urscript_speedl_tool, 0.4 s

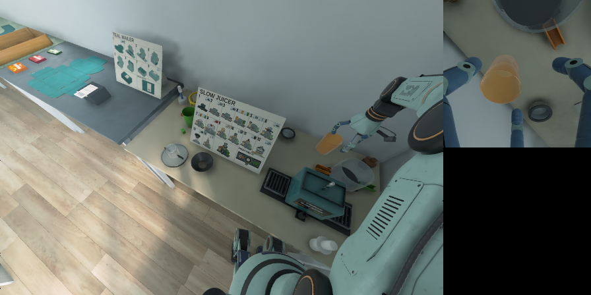R 554 543 380, 0 100 -2, -100 0 2, 98, tips 0 -57 147, 49 29 147, -49 28 147. Base. Camera 1462, 0 85 53, 100 0 0

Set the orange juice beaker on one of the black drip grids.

speedl(in_tool([-0.130, -0.027, 0.030, -0.01, 0.01, -0.22]), a=5)
rq_move(78)
set_thumb([0.000, 0.000, 0.000])
set_index([0.000, 0.000, 0.000])
set_middle([0.000, 0.000, 0.000])
set_base([0.000, 0.000, 0.000])
